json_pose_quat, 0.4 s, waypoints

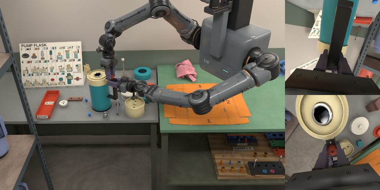R 486 -417 988, 0 0 -100, -95 -31 0, 26. L 486 -414 951, 37 -92 -8, 93 37 0, 29. Base. Camera 1207 895 1876, -48 -67 -57, -80 60 -3
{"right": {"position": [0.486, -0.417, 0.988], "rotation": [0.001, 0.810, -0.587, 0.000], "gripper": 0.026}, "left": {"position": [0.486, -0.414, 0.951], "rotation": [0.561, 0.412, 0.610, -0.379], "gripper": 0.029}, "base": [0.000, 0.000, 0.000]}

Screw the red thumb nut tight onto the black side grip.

{"right": {"position": [0.487, -0.417, 0.989], "rotation": [0.002, 0.483, -0.876, -0.001], "gripper": 0.022}, "left": {"position": [0.486, -0.415, 0.951], "rotation": [0.561, 0.412, 0.610, -0.378], "gripper": 0.020}}
